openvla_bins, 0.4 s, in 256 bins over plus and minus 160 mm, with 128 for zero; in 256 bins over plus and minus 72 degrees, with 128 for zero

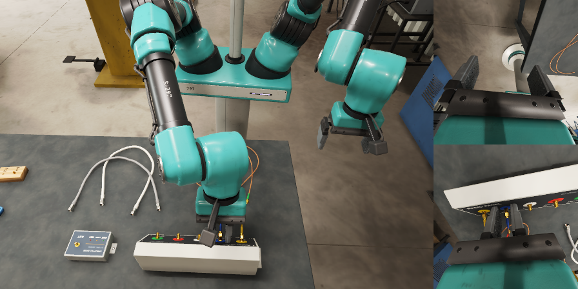R 8 185 575, -1 87 50, -100 -3 3, 20. L 305 -5 654, 1 67 74, -99 -10 10, 94. Camera 633, -1 -67 -74

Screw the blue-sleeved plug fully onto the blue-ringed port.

128 129 132 110 128 130 55 128 128 128 128 128 128 255
